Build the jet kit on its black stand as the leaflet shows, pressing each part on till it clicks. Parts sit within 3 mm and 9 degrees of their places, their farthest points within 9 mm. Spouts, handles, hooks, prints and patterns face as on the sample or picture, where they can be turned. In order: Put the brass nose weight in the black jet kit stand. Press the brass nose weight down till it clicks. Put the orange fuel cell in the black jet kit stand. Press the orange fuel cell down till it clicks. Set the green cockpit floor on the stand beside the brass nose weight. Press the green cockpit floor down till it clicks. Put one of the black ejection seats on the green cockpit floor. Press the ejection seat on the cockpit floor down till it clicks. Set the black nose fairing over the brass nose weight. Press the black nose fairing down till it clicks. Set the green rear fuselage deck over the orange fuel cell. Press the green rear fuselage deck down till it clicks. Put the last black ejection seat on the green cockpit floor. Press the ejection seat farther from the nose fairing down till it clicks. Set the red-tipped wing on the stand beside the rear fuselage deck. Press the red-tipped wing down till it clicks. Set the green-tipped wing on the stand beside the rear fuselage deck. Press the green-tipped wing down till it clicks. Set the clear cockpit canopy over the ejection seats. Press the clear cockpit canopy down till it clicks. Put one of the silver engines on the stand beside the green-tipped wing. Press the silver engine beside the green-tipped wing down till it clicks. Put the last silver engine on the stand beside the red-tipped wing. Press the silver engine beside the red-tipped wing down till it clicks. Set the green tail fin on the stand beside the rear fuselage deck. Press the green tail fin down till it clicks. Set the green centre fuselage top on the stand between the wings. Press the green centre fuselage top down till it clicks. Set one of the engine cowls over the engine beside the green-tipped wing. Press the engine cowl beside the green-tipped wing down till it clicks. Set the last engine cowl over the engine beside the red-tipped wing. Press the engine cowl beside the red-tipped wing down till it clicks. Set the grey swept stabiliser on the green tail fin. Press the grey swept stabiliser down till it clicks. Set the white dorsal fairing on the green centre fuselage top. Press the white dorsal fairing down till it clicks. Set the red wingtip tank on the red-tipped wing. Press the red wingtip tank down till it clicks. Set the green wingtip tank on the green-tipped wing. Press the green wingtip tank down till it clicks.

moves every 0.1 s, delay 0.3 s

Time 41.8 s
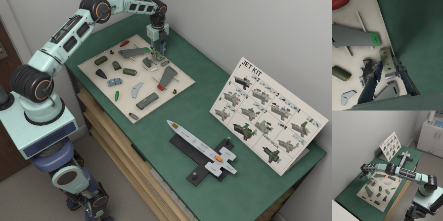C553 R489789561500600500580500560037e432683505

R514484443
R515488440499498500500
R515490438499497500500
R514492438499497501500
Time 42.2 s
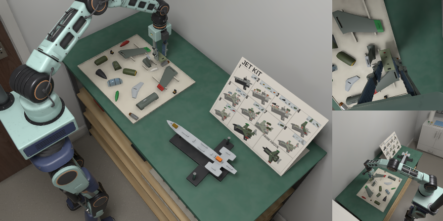C553 R492780547500600501579499561037e432668499

R515492439499497501500
R515493439
R515494439499498500500
R515495439500497500500
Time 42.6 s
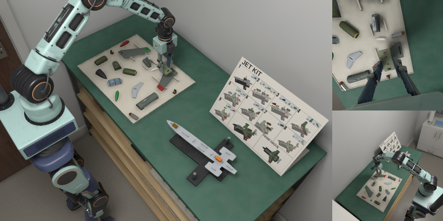C553 R498775520500600501577499564037e435655487

R515496439500497500500
R515496439499497500500
R515496439499497500500
R514497438499497500500
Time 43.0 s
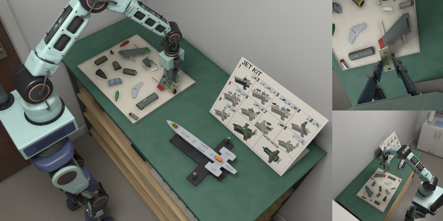C553 R505773494500600501574500567037e440648474

R515497437500498500500
R515497438500498500500
R515499440499498500500
R513501444499498500500
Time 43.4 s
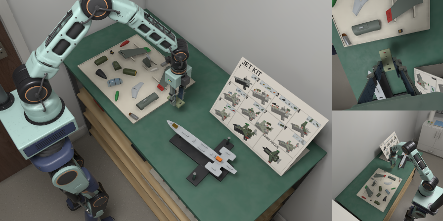C553 R511771467500600500571500570037e445645461

R511503452
R508505466
R505507480
R503505491499499499500
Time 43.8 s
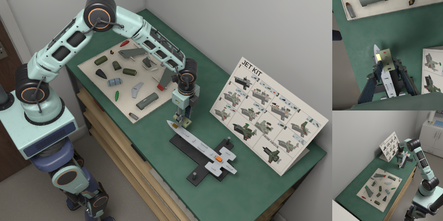C553 R517771441500600500569500573037e450646448

hold
R500500500500500500500
hold
hold
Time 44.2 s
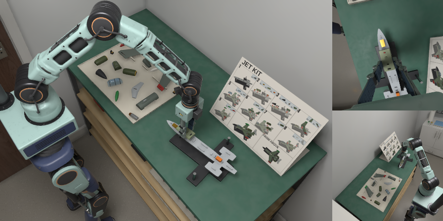C553 R520773430500600500568500573037e453648443

hold
R500502501
R500505501
R500508501
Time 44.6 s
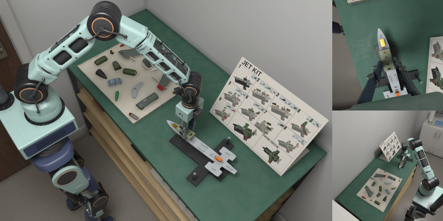C553 R520773430500600500568500573037e453648443

R500509500
R500507500
R500504500
hold
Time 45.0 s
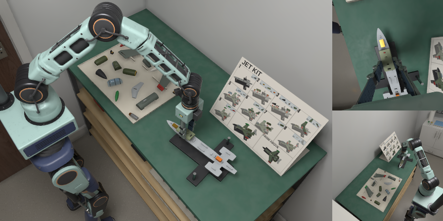C553 R520776431500600500568500573037e454649443

hold
hold
R500500500500500500510
R500500500500500500507
hold
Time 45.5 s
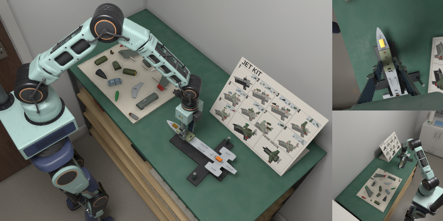C553 R520777431500600500568500573037e455650443

hold
R500499500
R500497500
R499495500
R496493500
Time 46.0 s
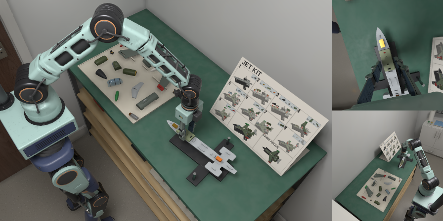C553 R520777431500600500568500573044e455650443

R495492500
R495494499
R496497499
hold
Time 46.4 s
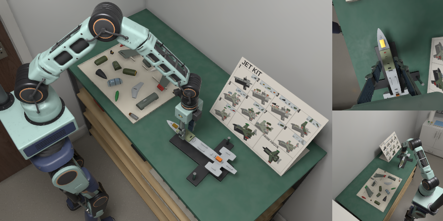C553 R519775431500600500568500573044e454649443

hold
R500500501
hold
hold
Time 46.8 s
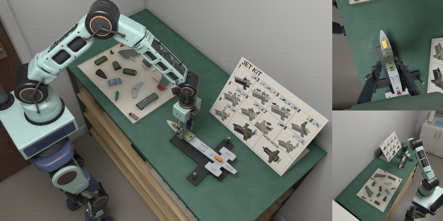C553 R518773430500600500568500573044e452647443

hold
R500501500500499500460
R500502500500499500460
R500503500500500500460
R500502500500500500468
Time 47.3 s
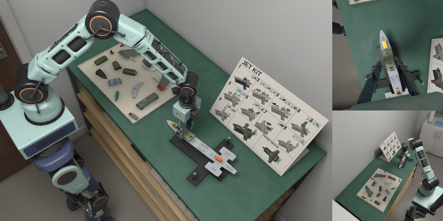C553 R518773431500600500568500573044e452647443

R500502500
R500503500
R500506500
R500510500
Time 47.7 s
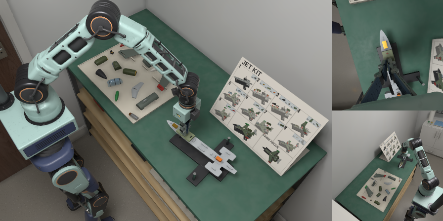C553 R518774431500600500568500574000e453648443

R500512500
R499516500
R499520500
R500522500
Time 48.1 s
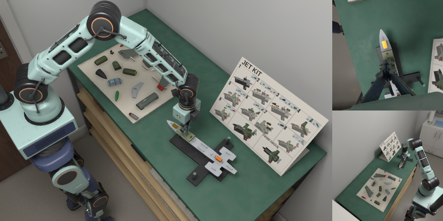C553 R518776431501600500568499574000e454648443

R500523500
R500522500
R500516500
R500509500
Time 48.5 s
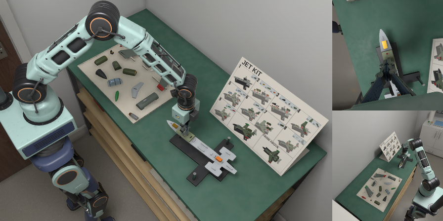C553 R518776431503600500568498574000e454649443

R500505500
R500502500
R500501500
hold
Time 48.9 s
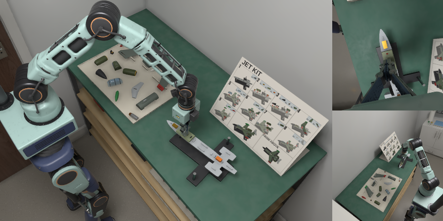C553 R518776431502600500568499574000e453648443

hold
R500498500500500501522
R499494501
R496488506500497500500
R491485514500493500500
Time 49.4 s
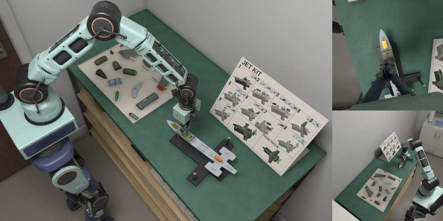C553 R518776431501600500568500574000e453648443

R481486531500486500500
R471491545500480500500
R466496552500475500500
R465500554500470500500
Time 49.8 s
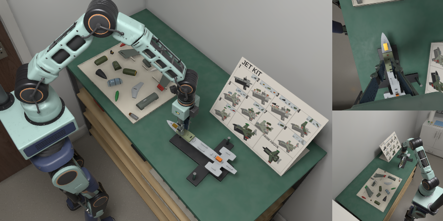C553 R516772433500600500564500577022e450645444

R465503554500467500500
R465504554500466501500
R465505553500464501500
R466506552500463501500
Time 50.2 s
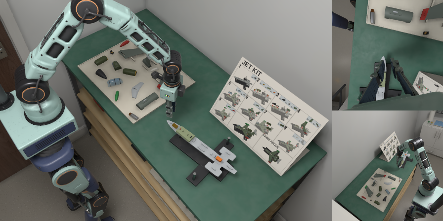C553 R502769455501600500531500595022e441637451

R467506550501462501500
R468506549501462501500
R469507547501463500500
R468508548500462500500
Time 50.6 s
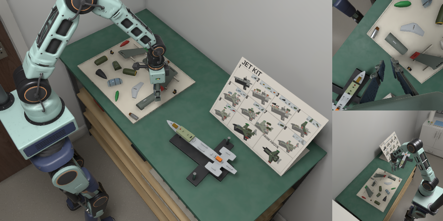C553 R487771478500600499477501597022e435635457

R468507549500462501500
R469506548501463501500
R468507549501462500500
R468508549501463500500
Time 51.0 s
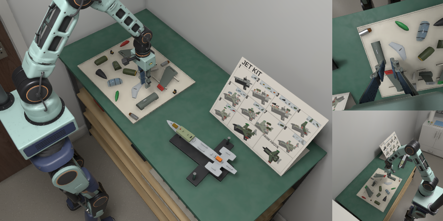C553 R473774499501600500427501569022e432636464

R466508551500462500500
R466508551500463500500
R466508552501464500500
R465508554501465501500
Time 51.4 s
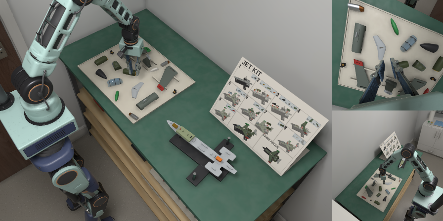C553 R459777521500600500402500518022e431640473

R465508553501469501500
R465508553501471500500
R468507549501475500500
R472507543501481500500
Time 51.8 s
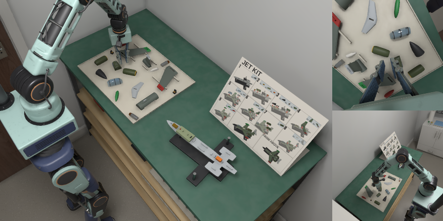C553 R444781543500600499407500463022e429648485

R479505531501487500500
R486503520501493500500
R494501509501497500500
hold
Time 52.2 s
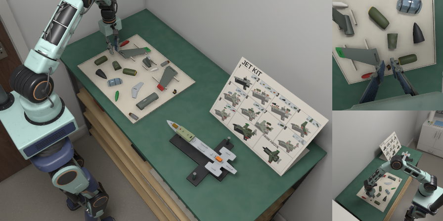C553 R430784565500600499427500432022e426659497

R501500500
hold
hold
hold
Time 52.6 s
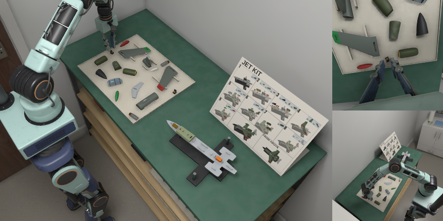C553 R426785570500600500432500427022e424662501

R501503499499497499500
R502506499497493497500
R501509499496488494500
R500511499495484493500
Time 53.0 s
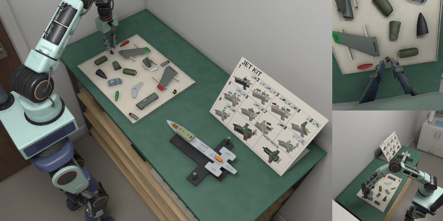C553 R426785570500600500432500426022e424662500

R500511500496486494500
R501511500497491495500
R501508500499495497500
R499504500
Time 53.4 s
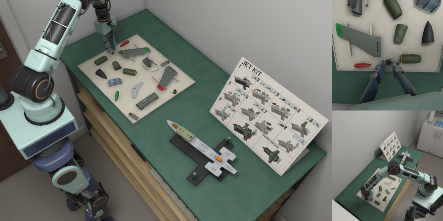C553 R427789570509599495447500415022e421665504

R500502499
hold
hold
R500500500
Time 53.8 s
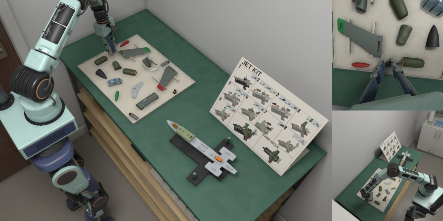C553 R427792570513599494453501412022e419668506

hold
hold
R500500500500500500488
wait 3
R500499500
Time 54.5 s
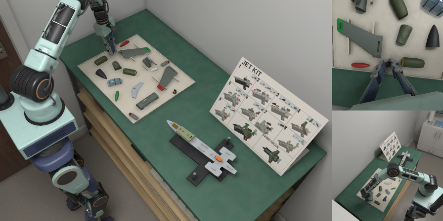C553 R427792570513599494453501412015e419668506

R500497500
R500492499500501500500
R501485498500502500500
R507481490500506500500
R517479475500513500500
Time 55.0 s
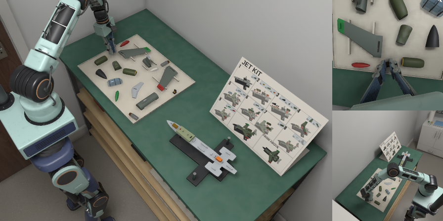C553 R427791570513599494453501412013e419667506

R526481461500521501500
R532484453499527501500
R534488449499531500500
R534491448499535500500
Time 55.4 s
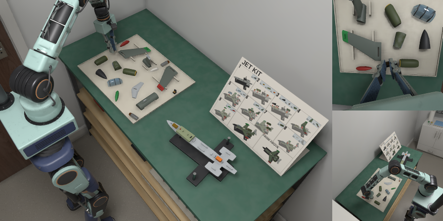C553 R430784564512599493444501417013e420660501

R533493449499536500500
R533494450499537500500
R531495452499537500500
R530496455499537500500
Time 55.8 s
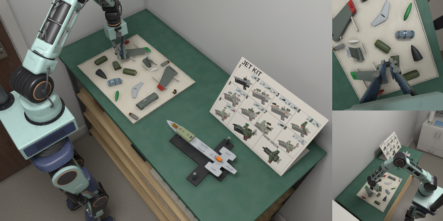C553 R445778543507599488413500451013e425649489

R529497456499538500500
R529497457500538500500
R528497457500537500500
R529497457499537500500
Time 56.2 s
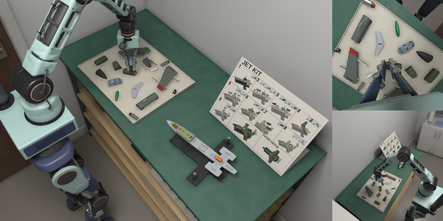C553 R458776522500599486400500505013e430643479

R527497458499536500500
R528498457499537500500
R528498457500537500500
R529498457500537500500
